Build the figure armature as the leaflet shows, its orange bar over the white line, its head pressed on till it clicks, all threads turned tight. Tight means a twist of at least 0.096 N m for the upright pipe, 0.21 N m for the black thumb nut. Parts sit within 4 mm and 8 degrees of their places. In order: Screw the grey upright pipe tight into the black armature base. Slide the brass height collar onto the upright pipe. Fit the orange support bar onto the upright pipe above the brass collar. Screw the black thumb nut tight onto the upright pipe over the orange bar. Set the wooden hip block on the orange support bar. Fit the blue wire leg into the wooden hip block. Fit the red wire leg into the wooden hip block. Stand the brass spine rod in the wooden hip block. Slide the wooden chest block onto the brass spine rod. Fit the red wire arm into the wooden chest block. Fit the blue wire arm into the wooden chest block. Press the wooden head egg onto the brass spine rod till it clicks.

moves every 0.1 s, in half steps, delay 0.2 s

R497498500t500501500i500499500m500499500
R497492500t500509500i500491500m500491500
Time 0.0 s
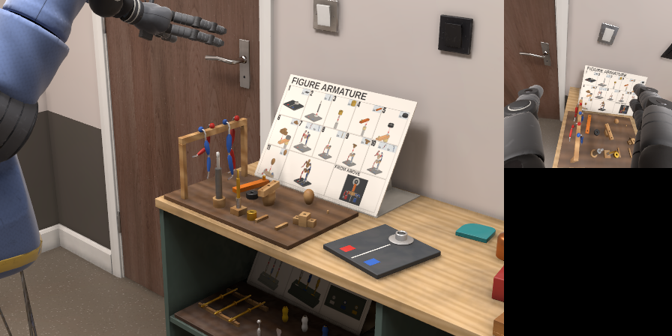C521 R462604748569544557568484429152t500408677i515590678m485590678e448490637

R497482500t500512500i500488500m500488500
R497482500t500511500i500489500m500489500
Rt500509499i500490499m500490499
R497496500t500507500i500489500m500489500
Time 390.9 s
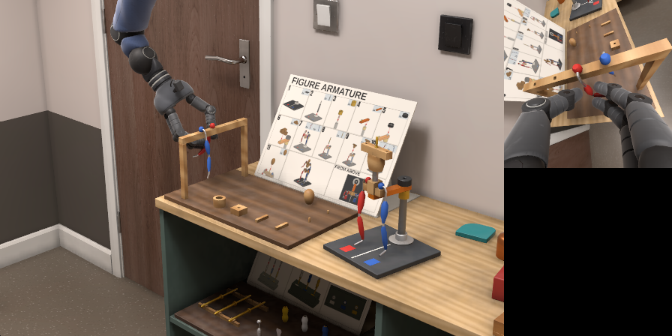C521 R467673758561572468425539446017t500479676i515519678m485519678e450521738

Rm500503502
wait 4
Rm500504501
hold
hold
hold
Rm500504502
hold
hold
R499500496
R497502494
Rm500505502
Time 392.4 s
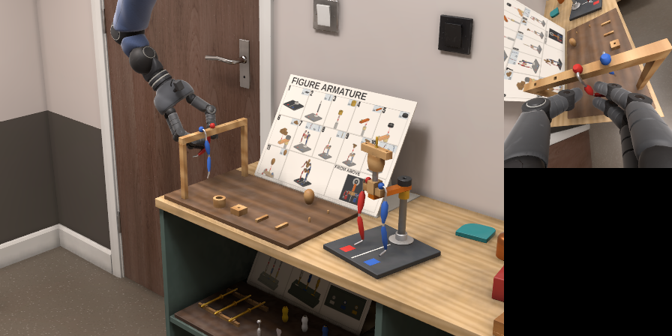C521 R467673758561573468425539446017t500479676i515519678m485519678e451521738

hold
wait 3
Rt500507500i500492500
hold
hold
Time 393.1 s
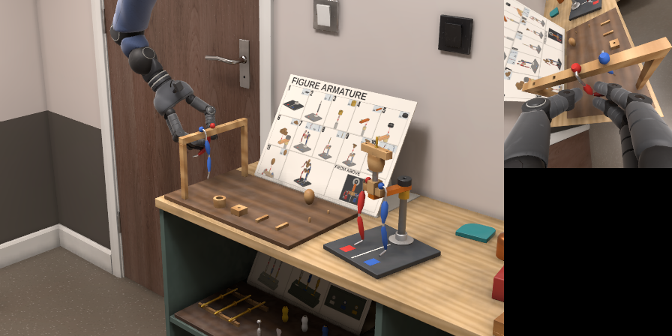C521 R466674758561573468425540446017t500479676i515519678m485519678e451521738

Ri500495500
Rt500502500i500492499
Ri500490498
Rt500503500i500488497
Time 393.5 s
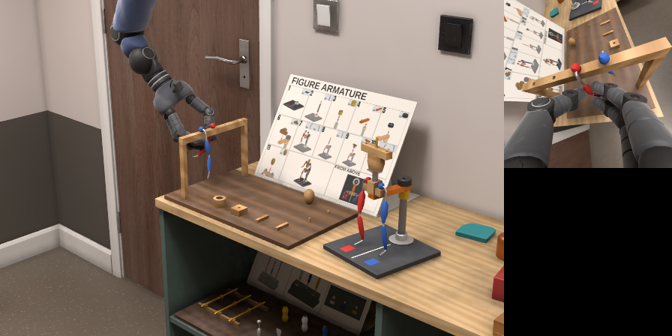C521 R466674758561573468425540446009t500485677i515514679m485519678e451521738

Rt500504499i500487495m500505501
Rt500505498i500486494
Rt500506497i500488494
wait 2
R499494499
R496492499
R496486499
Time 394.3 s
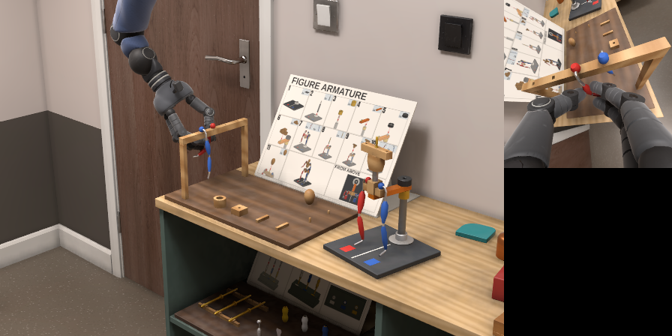C521 R466674758561572468425540447008t500485677i515511679m485520678e451521738

R496478499
R494474503
R490476507t500501500i500499499
R489482509
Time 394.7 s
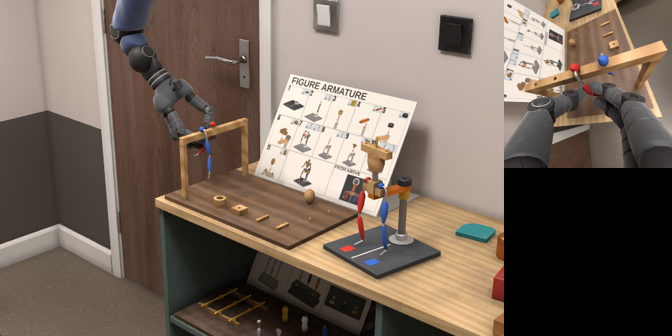C521 R466672758561572468425540446009t500485677i515511679m485522679e451520737

R490488507t500502499i500498498
R493492504t500504498i500496497
Ri500494497
Rt500505498i500492497
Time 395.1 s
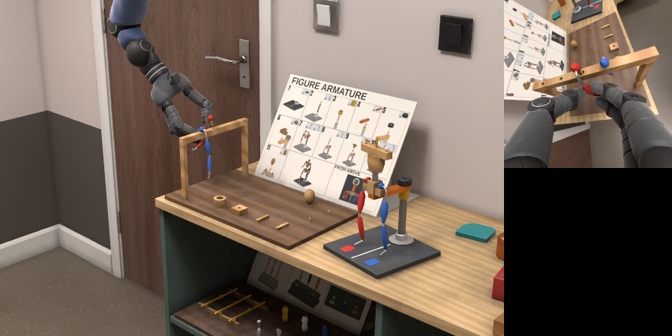C521 R465668759561572468426540446011t500485677i515513679m485524679e451518738

hold
hold
R487472507
R482444513e492460506
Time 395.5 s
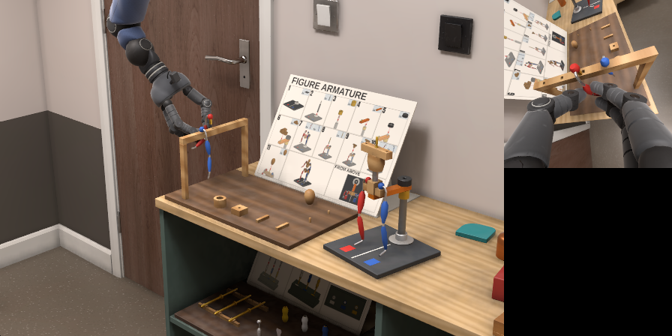C521 R465668759561572468426540446010t500486676i515512678m485524679e450517738

R487422510e500442497
R500414494500502500500e507430487
R519410480500504500500e503408486
R529422464500504500500e511416474
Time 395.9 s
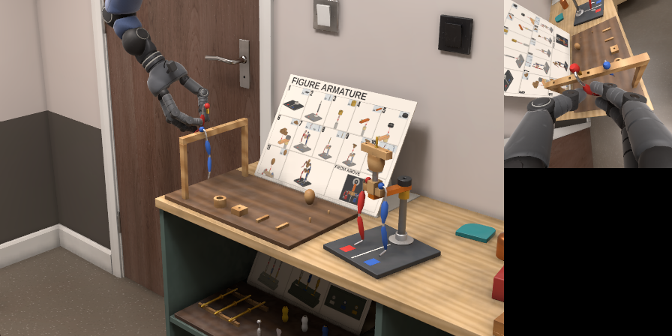C521 R462659761561572469426540446010t500486676i515512678m485524679e450510738

R544432454500504500500e529436456
R557452441499506501500e544456440
R568476429499508501500e558478425
R573488424501508501500e566500417
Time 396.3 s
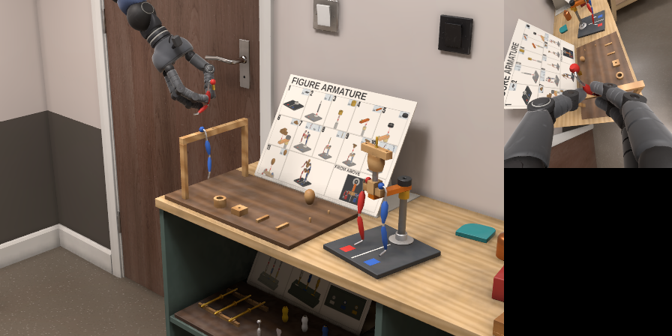C521 R469643755561573468425540448010t500486676i515512678m485524679e453492732

R578496419500506500500e573508404
R575496419500506500500e567514404
R575496419500506500500e564516398
R576494421501506501500e560514394
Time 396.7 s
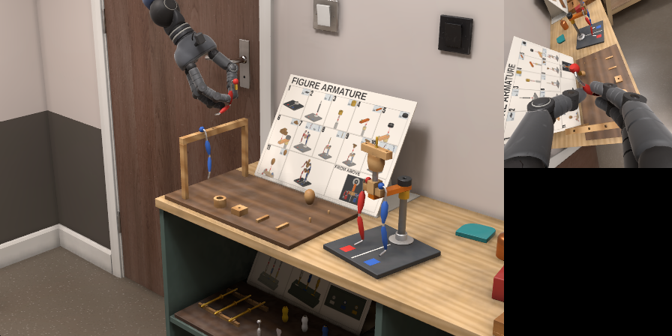C521 R486640737558574465421539452010t500486676i515512678m485524679e469489709

R578496419501508501500e556514390
R576496421e547516396
R576498421501506499500e543520394
R575496422501506499500e539520393
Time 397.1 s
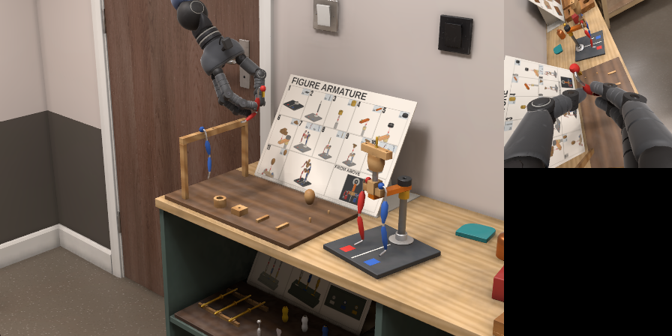C521 R501640722555575463419538456010t500486676i515512678m485524679e478491692

R578496422500506500500e533518393
R578498422501506501500e528520396
R575500422501506501500e525528393
R573498424501506499500
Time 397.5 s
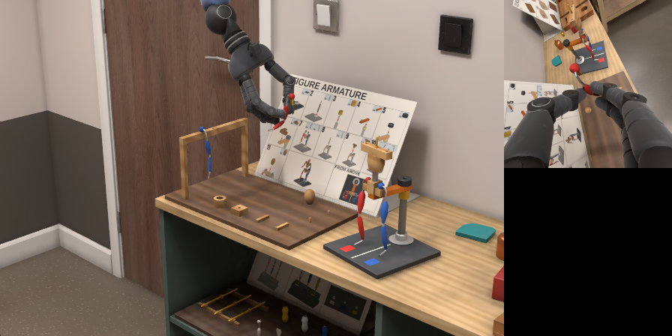C521 R518640706553575461417538460010t500486676i515512678m485524679e486493670

R575498422501506499500e514524408
R576498423500506500500e512536401
R576498423501506501500e509544395
R573498426503506500500e505544405
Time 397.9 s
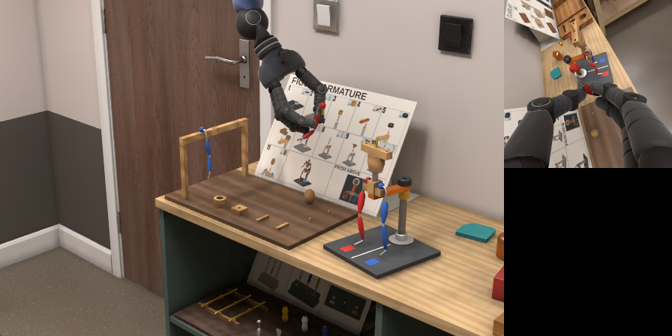C521 R534641690550576459414537464010t500486676i515512678m485524679e490497649

R561502437501504499500e503546425
R547506451500504497500e500538450
R529514470e499530475
R515516484500500500500e501526490
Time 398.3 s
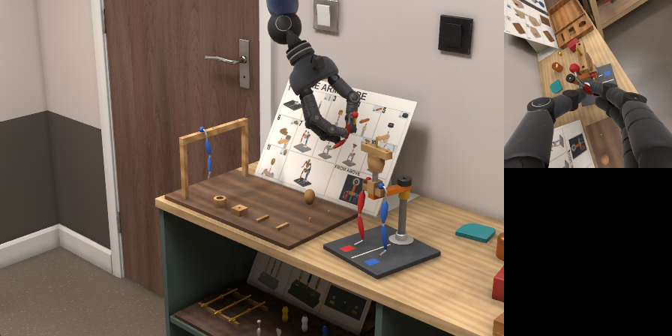C521 R551642673547577457412537469010t500486676i515512678m485524679e491507627

R503514494e501528493
R499508499e501524496
Re500516497
hold
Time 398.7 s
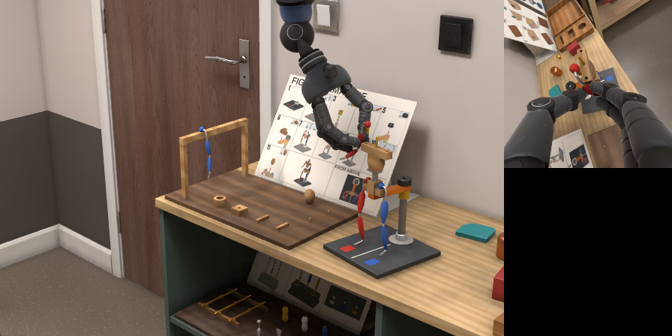C521 R554645670547577457412536469010t500486676i515512678m485524679e491510625

R496496501501500499500
hold
hold
hold
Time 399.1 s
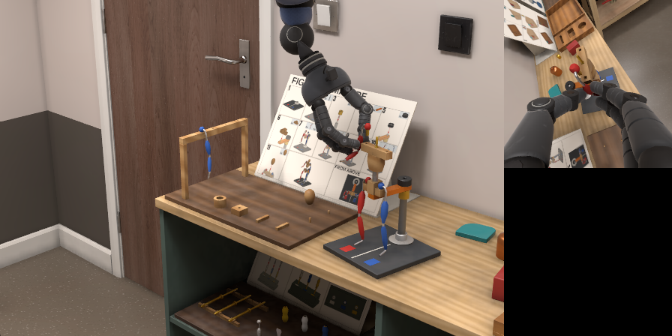C521 R554646670547577457412537469010t500486676i515512678m485524679e491512624

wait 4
R496502499499502499500
R496508499499506499500
R497512500500508497500
R499510499500506497500
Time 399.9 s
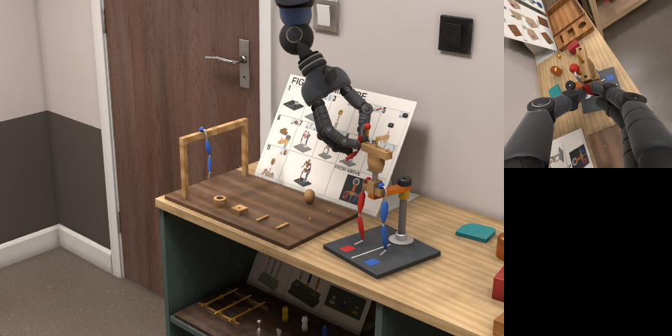C521 R554646670547577457412537470010t500486676i515512678m485524679e491512625

R499506499499506499500
R497504497499504499500
hold
hold
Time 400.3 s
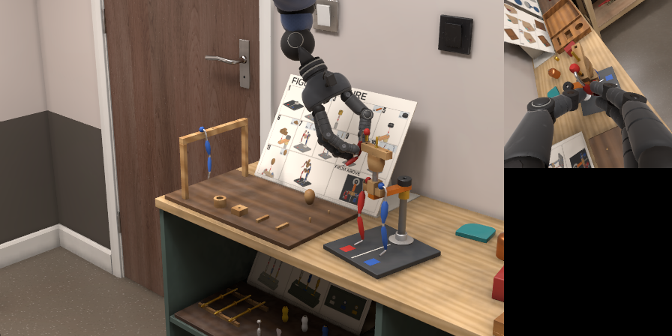C521 R554649670546576454411538474010t500486676i515512678m485524679e491514629

hold
hold
hold
hold
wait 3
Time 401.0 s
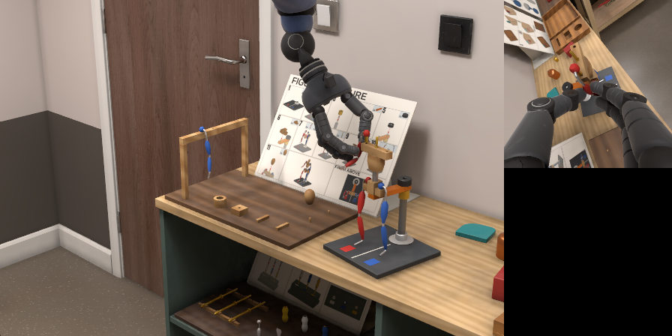C521 R554650670546576454411538474010t500486676i515512678m485524679e492514629

hold
R496498501
R496500501
hold
R497498500
R499498499
hold
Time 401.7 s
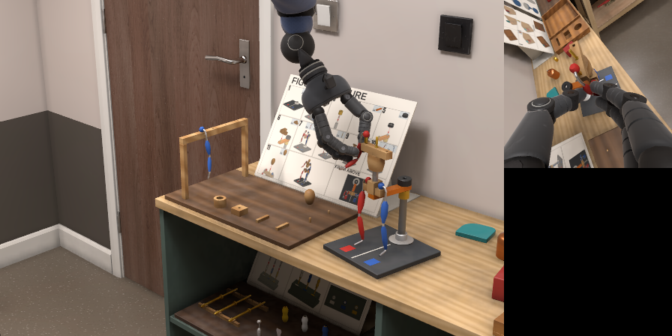C521 R554650670546576454411538474010t500486676i515512678m485524679e492515630

R496498499
hold
R497498500
R497498500
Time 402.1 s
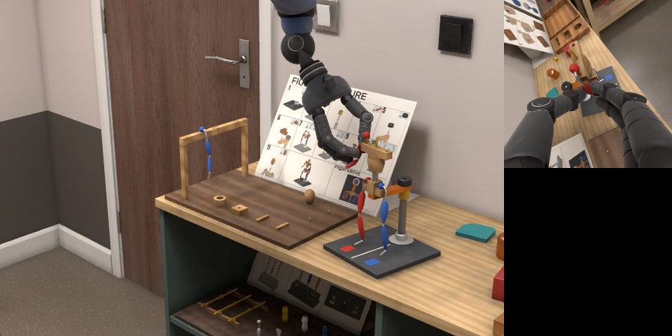C521 R554651670546576454411538474010t500486676i515512678m485524679e492515630

hold
hold
hold
R497498500
R496500499
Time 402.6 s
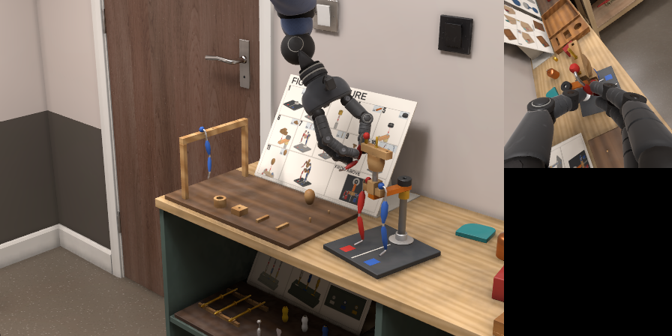C521 R554651670546576454411538474010t500486676i515512678m485524679e492515630

R496502499
R496504499
R497504500
R497504500
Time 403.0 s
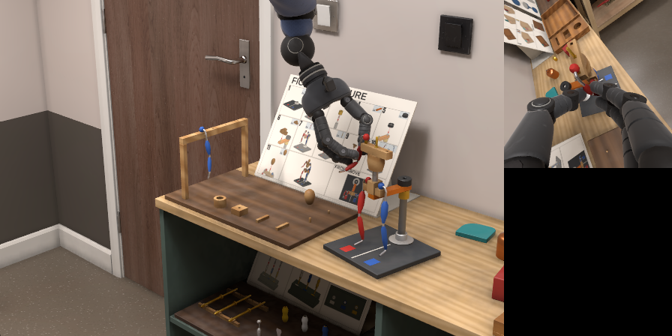C521 R554652670546576454411538474010t500486676i515512678m485524679e492515630

R497502500
R496502499
hold
hold
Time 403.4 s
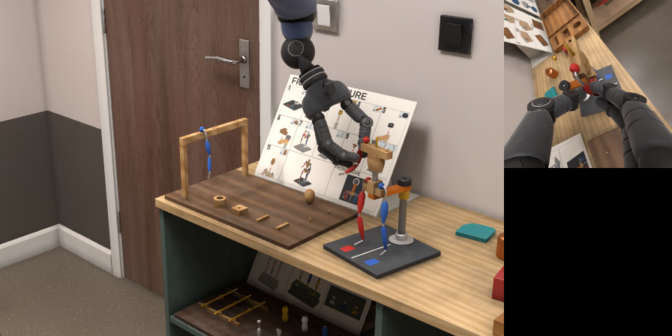C521 R554654670546576454411538474010t500486676i515512678m485524679e492516631

hold
hold
R497498500
hold
hold
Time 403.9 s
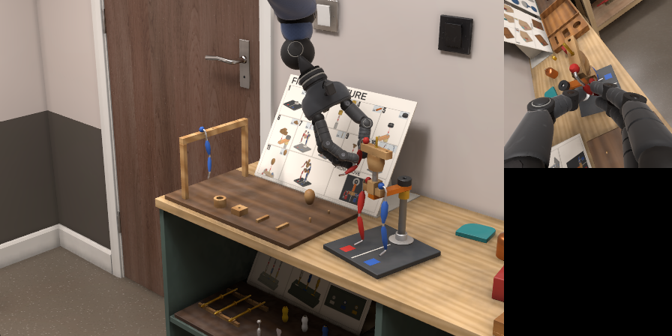C521 R554654670546576454411538474010t500486676i515512678m485524679e492517631

hold
Rt500500501i500499500
Rt500501500i500499500
R494496500t500499500i500501500m500502500
R494494500t500497499i500503499m500503500
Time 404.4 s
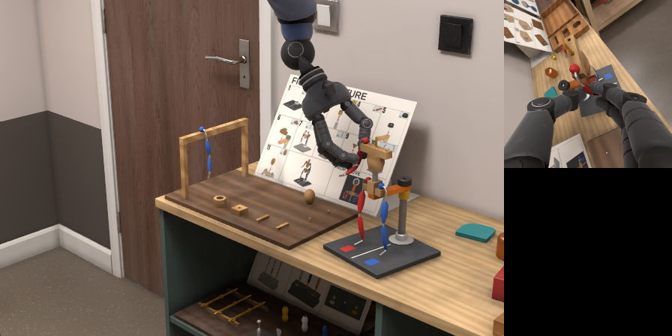C521 R554654670546576454411538474011t500485677i515513678m485524679e492517631

R493492502t500496499i500504499m500504500
R490486504m500501500
R482478510t500496500i500505500m500496499
R473468513m500493499
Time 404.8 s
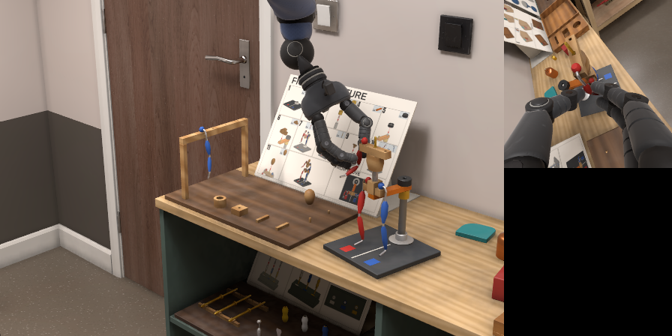C521 R554654670546576454411538474017t500482676i515516678m485527679e492516631

R459462499
R450460480e497480469
R445468456
R449476446
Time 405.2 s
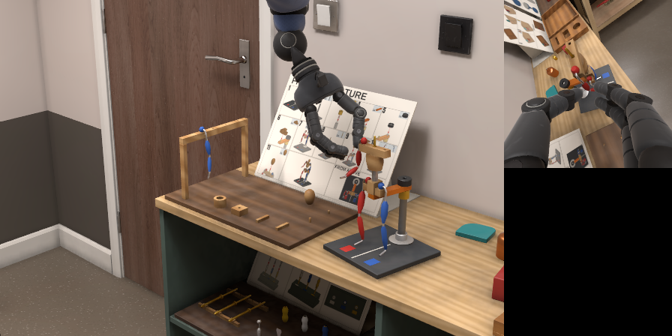C521 R548648671546576454411538474019t500479676i515519678m485521678e491513627

R461486451
R475492468
R486496483
hold
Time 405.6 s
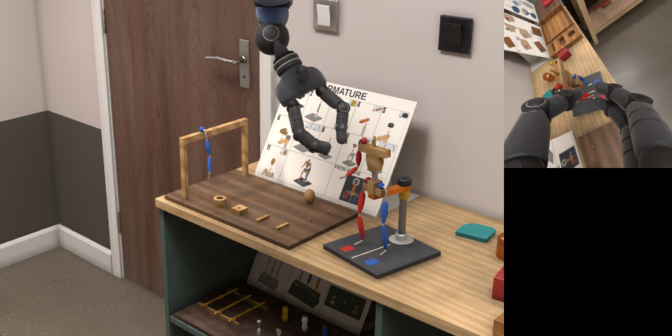C521 R539644662547576454412539474019t500479676i515520678m485521678e490511617

hold
hold
B501497497
B503492493
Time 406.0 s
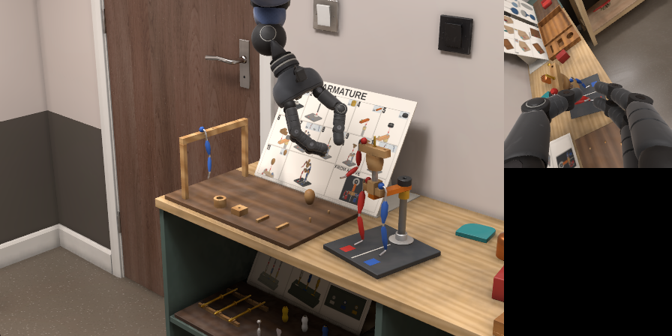C521 R538644660546576454411538474019t500479676i515520678m485521678e490512616

B505485489
B507478484
B509472479
B511468475
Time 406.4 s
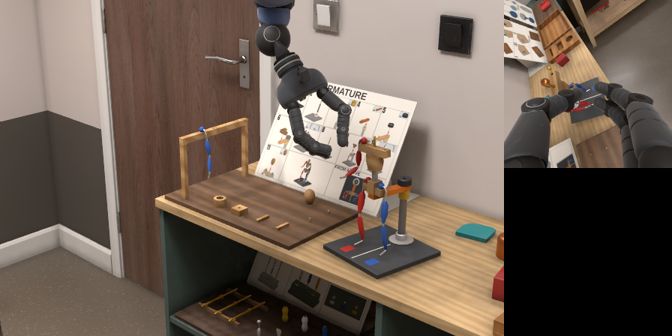C521 R541643655545575453411538476019t500479676i515520678m485521678e492512611

B512464473
B513461470
B513458469
B513458468
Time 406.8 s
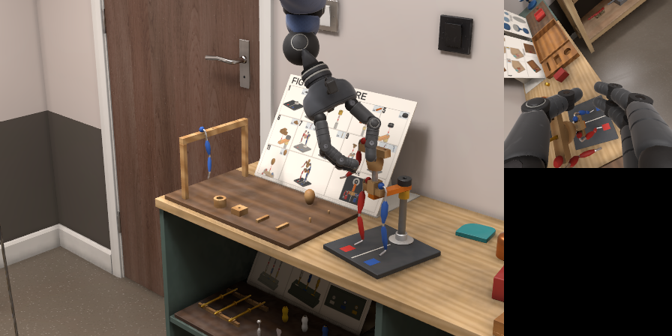C521 R555644630541576449409538483019t500479676i515520678m485521678e504512587

B513458468
B513460469
B512463472
B511466474
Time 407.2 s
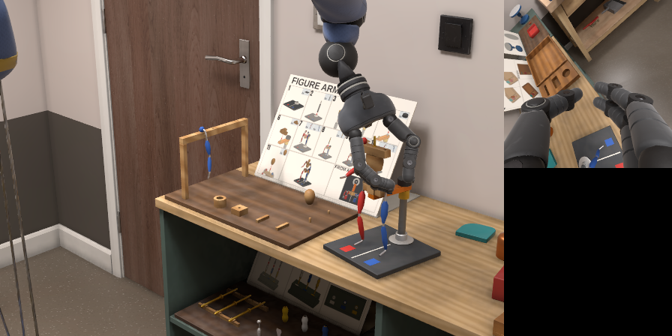C521 R567644603537576446408538490019t500479676i515520678m485521678e511512568

B510471478
B508476482
B505482487
B503489492
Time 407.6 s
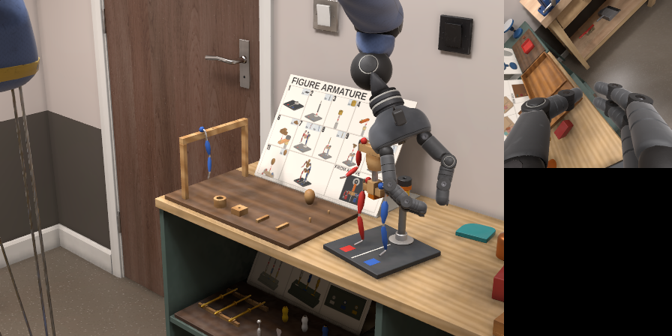C521 R576644578533576444408538497019t500479676i515520678m485521678e518512547

hold
hold
hold
hold
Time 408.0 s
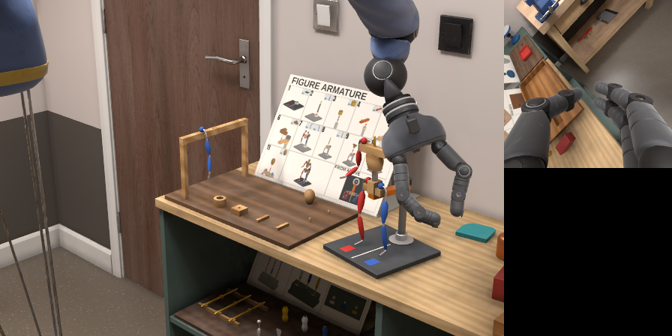C521 R578644568531576443408538500019t500479676i515520678m485521678e520511539

hold
hold
hold
hold
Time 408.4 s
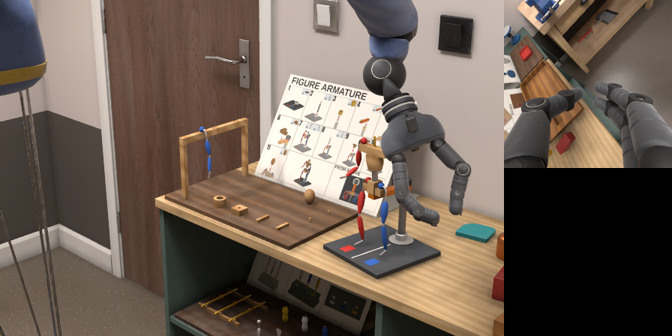C521 R578644568531576443408538500019t500479676i515520678m485521678e520512539

R493496507501502499500
R474498539517512494500
R451502575531524488500
R438504590538530487500e496502490
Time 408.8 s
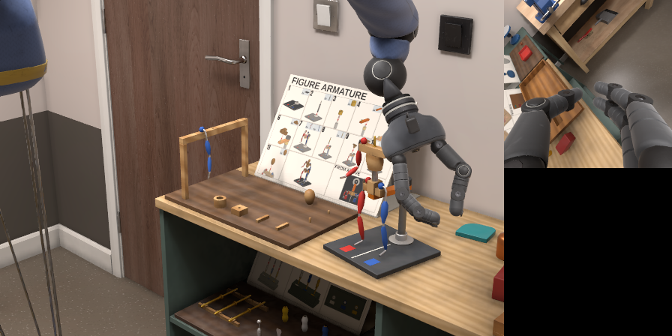C521 R578644569531576443408539500019t500479676i515520678m485521678e520512539

R437506595538532489500
R440506595539534491500
R440506595539536494500
R440506595541536495500e496506490
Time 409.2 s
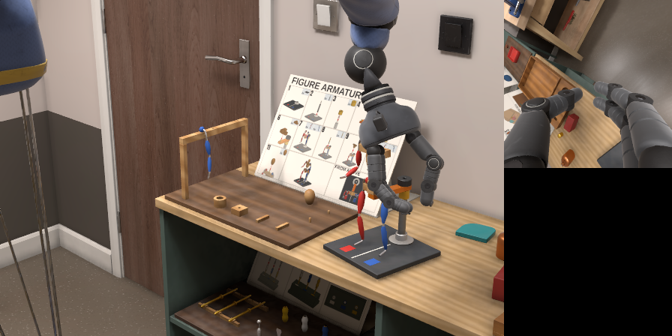C521 R568645586529585456414543527019t500479676i515520678m485520678e519512538

R440506595540536496500
R438506596541536498500
R438504596544538498500
R440506595547538498500e484516468
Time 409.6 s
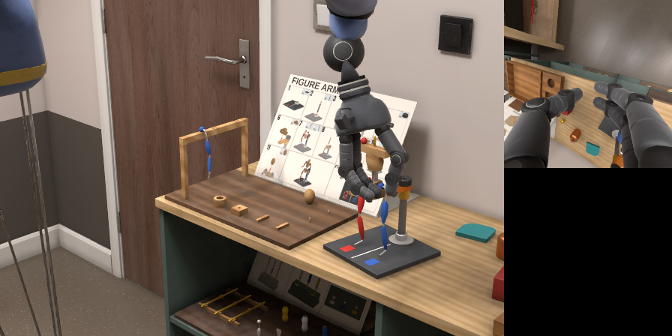C521 R556648606525593473428536559019t500479676i515520678m485520678e519513538

R440506595548536499500e479518464
R441508593550536509500e481518459
R441508593546536519500
R444504596535538528500
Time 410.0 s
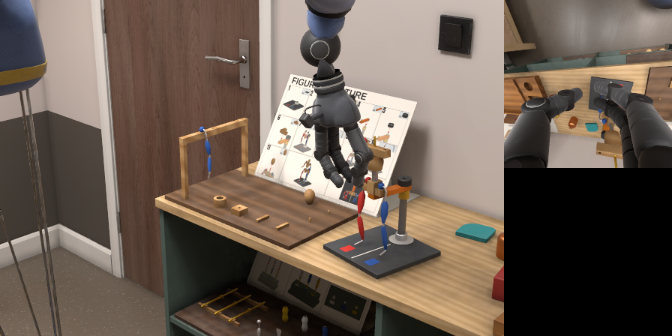C521 R544650627523597496448515584019t500479676i515520678m485520678e517516534

R443508597525538532500
R445508600519538532500
R444508599516540532500e524516553
R443506597513538535500e524514556
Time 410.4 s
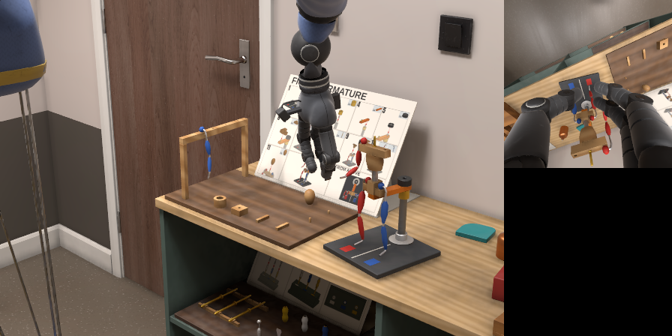C521 R532652647508598516473487595019t500479676i515520678m485520678e519520537

R443506597512538539500
R444508599507538542500
R445510597501536545500
R445508600499536544500e521536579
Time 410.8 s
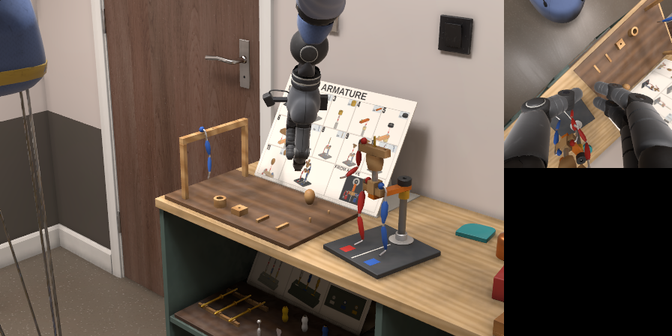C521 R519654670487596525510476597019t500479676i515520678m485520678e525525553

R444510599498536542500e517538575
R443508597497536541500e513544570
R443510597494536541500e508550566
R444510596494534541500e506556569
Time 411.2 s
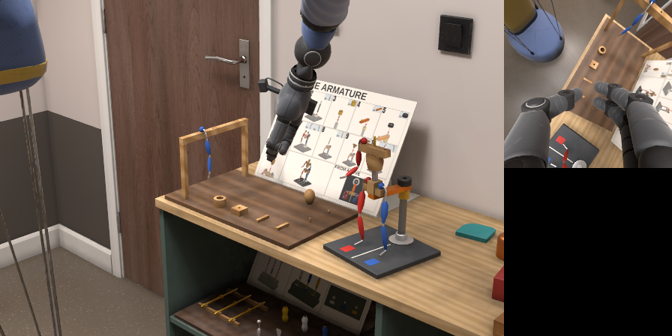C521 R507657691466589529540486590019t500479676i515520678m485520678e529532569

R445510597494532541500e501562568
R444510599491532541500e497564567
R443512597488532541500e493572568
R444514590489528537500e490568562
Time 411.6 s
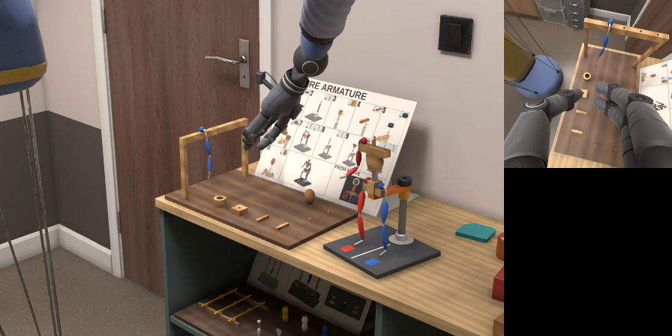C521 R497658709451580534560503580019t500479676i515520678m485520678e530541580

R446516579491522533500e487564557
R452518562493516524500e487554546
R461518543495512517500
R475514526
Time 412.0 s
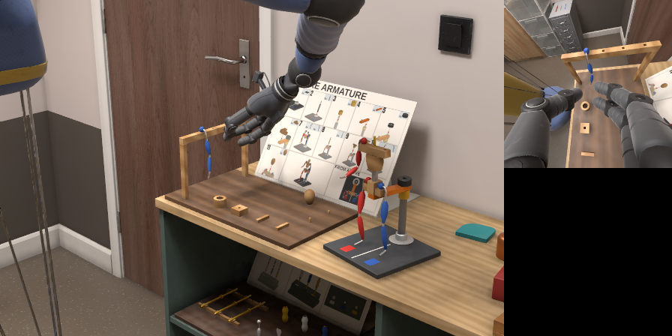C521 R486661728437568538570528566019t500479676i515520678m485520678e529554594

R482510513
R492502506
hold
R497498500
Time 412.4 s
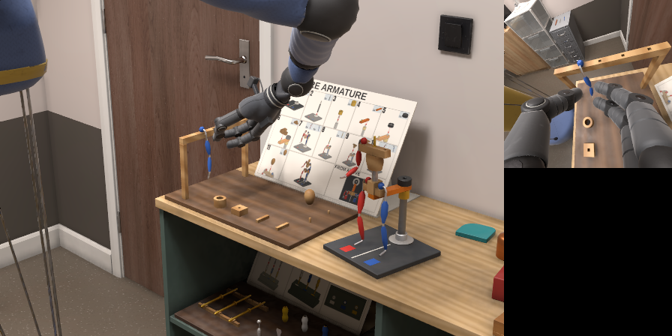C521 R480665734434564540571535562019t500479676i515520678m485520678e527560600

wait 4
R499498499
hold
R499500499
hold
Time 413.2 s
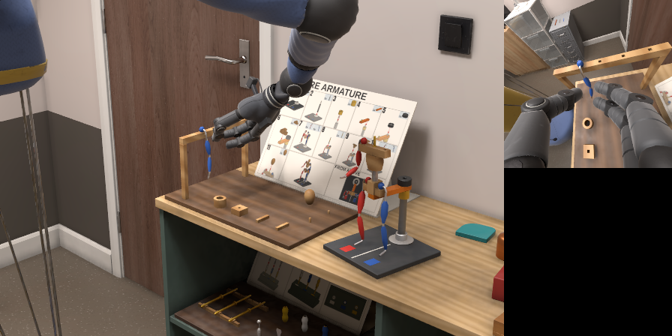C521 R480665734434564540571534562019t500479676i515520678m485520678e527560599

R497498500
R494498500
R482512507
R469526515
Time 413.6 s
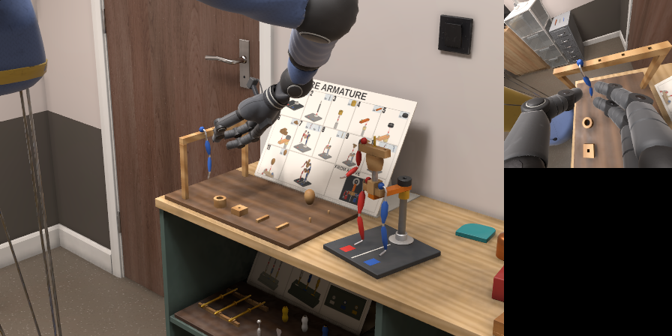C521 R480665734434564540571534562019t500479676i515520678m485520678e527561599

R462532519
R468528519
R473520516
R479516510e496508513
